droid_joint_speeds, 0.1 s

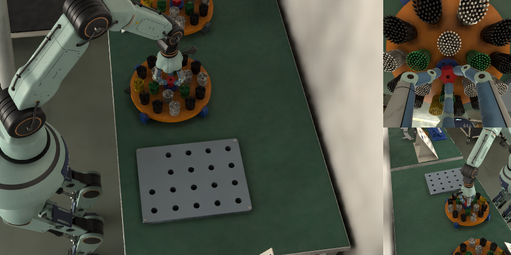R joints -26 28 101 -6 42 134, 432 221 85, 1 0 -100, -23 -97 0, 28, tips 0 -22 145, 22 10 147, -15 13 145. Torso joints 247. Base. Camera 310 -954 1649, 9 52 -85, 99 -13 3

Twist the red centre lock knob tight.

[0.00, 0.00, 0.00, 0.00, 0.00, 0.00, 0.91, 0.000, -0.059, 0.049, 0.071, 0.038, 0.100, -0.051, 0.049, 0.060, 0.000, 0.000, 0.000, 0.00]
